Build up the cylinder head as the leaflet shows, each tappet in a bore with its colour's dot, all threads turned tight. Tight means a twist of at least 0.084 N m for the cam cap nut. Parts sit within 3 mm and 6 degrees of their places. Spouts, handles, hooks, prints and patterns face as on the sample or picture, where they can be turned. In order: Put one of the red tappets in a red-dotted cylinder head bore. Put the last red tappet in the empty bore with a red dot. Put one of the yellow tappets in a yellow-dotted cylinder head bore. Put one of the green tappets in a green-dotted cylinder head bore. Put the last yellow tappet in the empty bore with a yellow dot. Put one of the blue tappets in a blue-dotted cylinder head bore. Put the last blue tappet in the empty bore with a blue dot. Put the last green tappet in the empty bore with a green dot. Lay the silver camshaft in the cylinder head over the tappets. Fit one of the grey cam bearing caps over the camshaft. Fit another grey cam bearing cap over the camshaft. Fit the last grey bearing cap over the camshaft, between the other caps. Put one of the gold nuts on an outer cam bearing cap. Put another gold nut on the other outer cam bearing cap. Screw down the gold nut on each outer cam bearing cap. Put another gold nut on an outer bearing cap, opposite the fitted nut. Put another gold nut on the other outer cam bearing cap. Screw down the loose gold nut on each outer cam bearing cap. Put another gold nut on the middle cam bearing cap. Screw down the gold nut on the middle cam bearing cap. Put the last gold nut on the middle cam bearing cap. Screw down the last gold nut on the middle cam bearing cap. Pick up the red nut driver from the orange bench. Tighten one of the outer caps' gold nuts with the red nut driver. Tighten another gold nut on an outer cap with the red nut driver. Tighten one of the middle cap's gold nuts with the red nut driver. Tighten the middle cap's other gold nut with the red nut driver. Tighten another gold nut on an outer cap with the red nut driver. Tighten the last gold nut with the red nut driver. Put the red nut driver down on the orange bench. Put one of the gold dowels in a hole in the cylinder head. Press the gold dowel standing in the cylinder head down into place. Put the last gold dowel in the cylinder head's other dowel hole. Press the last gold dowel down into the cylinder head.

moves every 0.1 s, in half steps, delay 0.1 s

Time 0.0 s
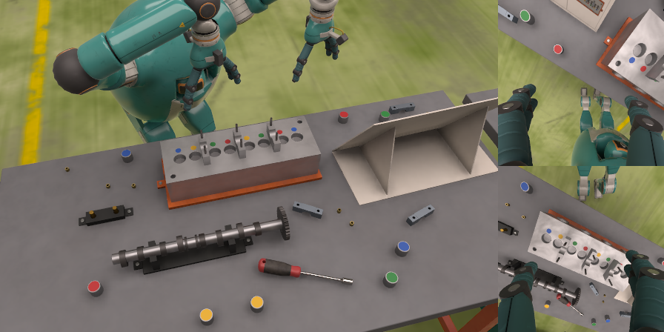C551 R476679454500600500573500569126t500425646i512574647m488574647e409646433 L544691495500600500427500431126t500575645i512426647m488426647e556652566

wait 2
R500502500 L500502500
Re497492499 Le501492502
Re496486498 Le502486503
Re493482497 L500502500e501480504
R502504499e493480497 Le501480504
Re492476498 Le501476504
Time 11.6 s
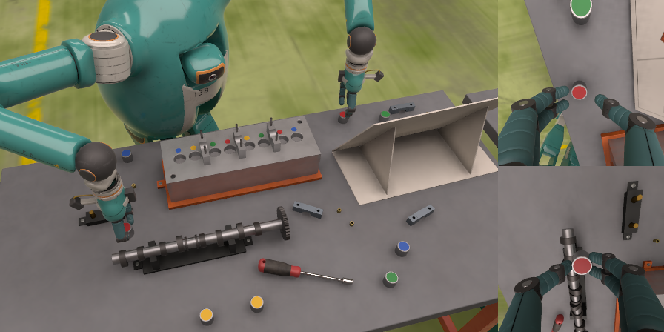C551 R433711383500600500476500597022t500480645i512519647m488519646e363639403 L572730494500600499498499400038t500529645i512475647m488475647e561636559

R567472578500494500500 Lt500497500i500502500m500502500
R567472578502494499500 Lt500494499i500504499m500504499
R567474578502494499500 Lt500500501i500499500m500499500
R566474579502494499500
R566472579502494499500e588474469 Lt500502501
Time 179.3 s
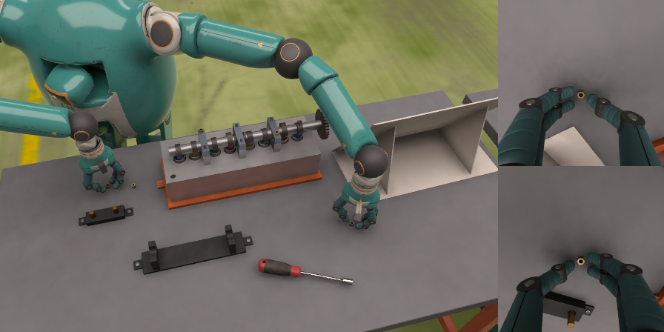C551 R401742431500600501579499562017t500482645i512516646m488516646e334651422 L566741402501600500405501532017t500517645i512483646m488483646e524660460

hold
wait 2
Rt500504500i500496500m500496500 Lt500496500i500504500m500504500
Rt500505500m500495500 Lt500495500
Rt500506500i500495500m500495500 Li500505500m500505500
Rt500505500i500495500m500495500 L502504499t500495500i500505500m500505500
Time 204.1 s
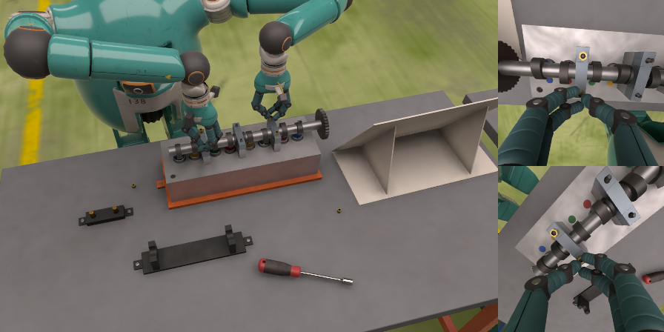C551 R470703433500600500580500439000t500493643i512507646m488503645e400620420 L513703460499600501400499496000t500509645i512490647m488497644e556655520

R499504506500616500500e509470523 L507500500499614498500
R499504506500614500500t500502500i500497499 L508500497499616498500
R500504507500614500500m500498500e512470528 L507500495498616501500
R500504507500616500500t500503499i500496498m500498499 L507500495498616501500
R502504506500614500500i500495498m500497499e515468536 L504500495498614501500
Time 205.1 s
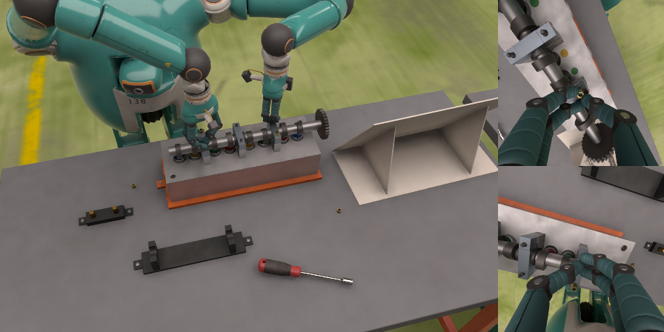C551 R470703435500600499408500461000t500496642i512507646m488504645e407605436 L515703458501600501545499589000t500508645i512490647m488497644e556659518

L500500500500504500500
R498504508 L500500500
hold
Lt500495498i500507497
Rt500499501i500498499m500500499 Lt500498499i500502499
R498502508503488501500t500493502i500503500m500506501 L500498500500490500500t500501500i500499500m500499500
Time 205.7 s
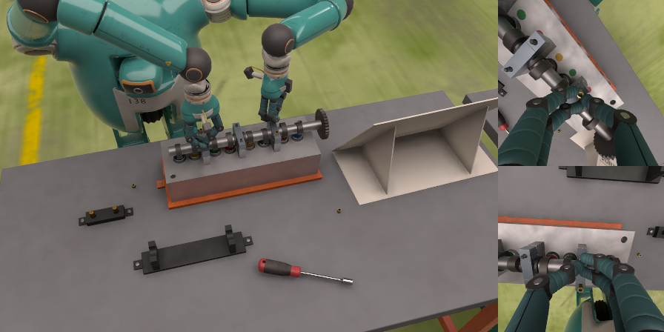C551 R470703435500600499406500465000t500496642i512507646m488504645e407604436 L515703458500600501549499587000t500509645i512489647m488497644e556659517

R497502507503450501500t500489503i500507501m500509502 L501498502500452500500t500502500i500498500m500497500
R493502505501410502500t500489503i500507501m500509502e486520469 L501498504500412500500t500503500i500497500m500496500
R493502500500388500500t500494501i500506501e483528461 L500498507500390500500t500504500i500496500m500495501
R495500496500384500500i500504501 L500500507502386499500
R497500492500386500500i500501500m500501500e484532462 L499502506503386501500i500499500m500495501
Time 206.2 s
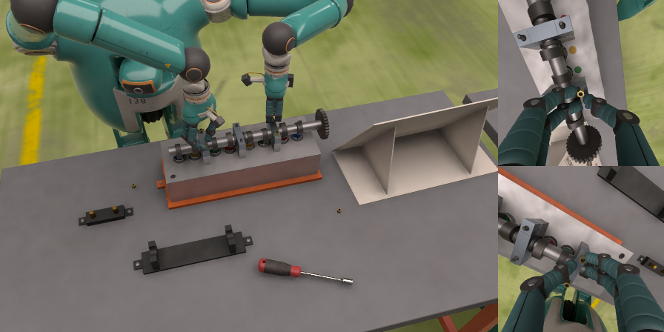C551 R469703436500600500448500414013t500485646i512515647m488514647e403610428 L515702459500600500485500599006t500513645i512485647m488493644e556657519

R499500491500386500500e487532467 L496502505501384502500t500502500i500500499m500495501
R500500493500384500500i500499500e491534470 L496500505500384500500m500495501
R501500494500384500500 L495498503500384500500m500496501
R501502494500386500500e494536473 L494500502501384502500
R503500493500386500500 L496500501502386499500
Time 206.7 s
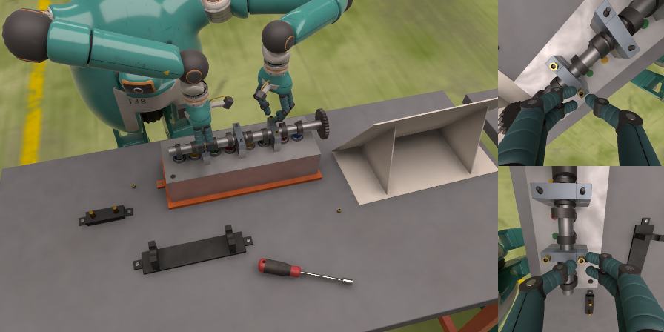C551 R469703434500600501551500414013t500485645i512515647m488514647e400619420 L514702460499600500406499534012t500515645i512485646m488487646e556655521

R504500495500384500500e498530482 L494500499502386499500m500499501
R503502498500386500500 L493500497500384500500
R504500499500386500500e501528487 L493500497500384500500i500501500
R506502498501384502500 L496502498501384502500
R507500500500384500500e506526491 L497500495501384502500
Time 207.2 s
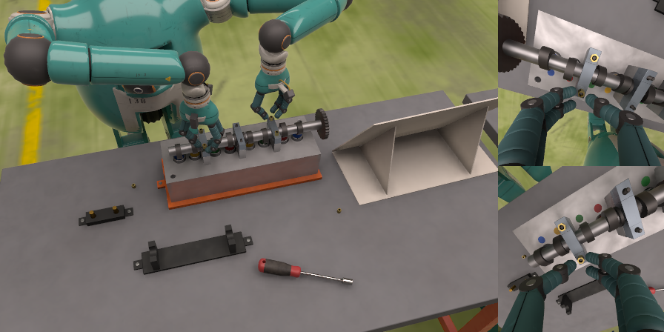C551 R470703433500600501600500503013t500485645i512515647m488514647e400628415 L513702459499600499425499434013t500515645i512485646m488485647e556653520

R505502504500386500500 L498500494503386501500
R505500504500384500500e505522494 L498500494502386499500
R505502504500384500500 L499500496500384500500
R503500505500384500500e505520494 L501500494500384500500e499488498
R502500506501386502500 L504500495502384499500
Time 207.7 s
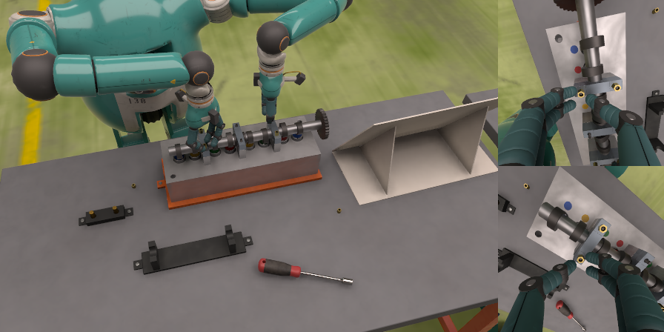C551 R472703434500600501545499589013t500484645i512515647m488514647e401634413 L512702458500600499522499403012t500515645i512486646m488485647e556652518

R501500504500386500500e504518495 L504500495502384499500
R501500504502384499500 L504500495500384500500
R499500506502384499500e499516496 L505500497500384500500
R497502507500384500500 L506500498501386502500
R496500505500386500500 L506500501501386502500
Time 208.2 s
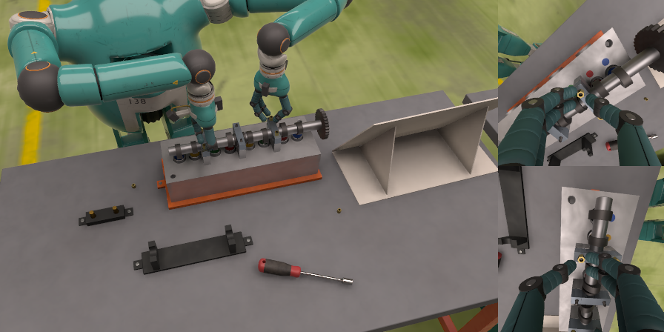C551 R472703435499600501443499582013t500484645i512515647m488514647e401639412 L514702457501600500596499473012t500515645i512486646m488485647e556650518

R496502505500394500500e499514496 L506502501500392500500
R497500502500432500500 L503500501500432500500
L500500500500476500500
R500500500500496500500 L500500500
hold
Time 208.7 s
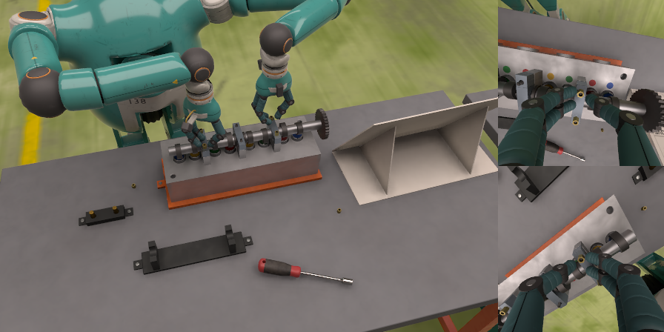C551 R471703436499600500406499533013t500484645i512515647m488514647e401641411 L514702457501600500594499535012t500515645i512486646m488485647e556650518

hold
R500502500t500504500i500495500m500496500 L500502500t500497500i500504500m500505500
R497504499m500495500 Lt500496500
Rt500504500i500494500m500495500 L500502500t500496500i500505500m500506500
R500502500501508497500t500504500i500499500m500494500 L500502500500508500500t500496500i500499500m500506500
R503500498501548497500t500499500m500495500 L500502500500548500500t500496500i500499500m500506500
